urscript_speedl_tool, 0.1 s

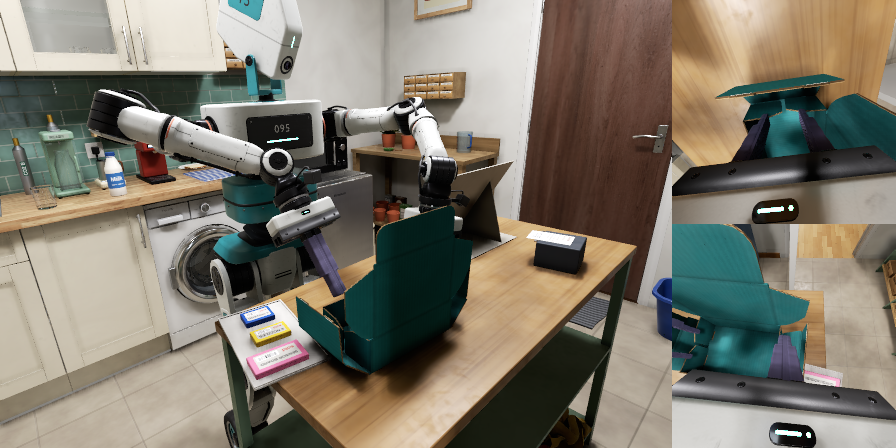R -12 342 633, 42 82 -39, -79 12 -60, 0. L 181 422 791, -14 98 -13, 60 -2 -80, 54. Base. Camera 504, -1 32 95, 100 4 0

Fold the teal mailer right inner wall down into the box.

speedl(in_tool([0.010, 0.259, -0.036, 0.45, -0.36, 0.22]), a=5) # right
rq_move(255) # right
speedl(in_tool([0.000, 0.000, 0.000, 0.00, 0.00, 0.00]), a=5) # left
rq_move(144) # left
set_base([0.000, 0.000, 0.00])
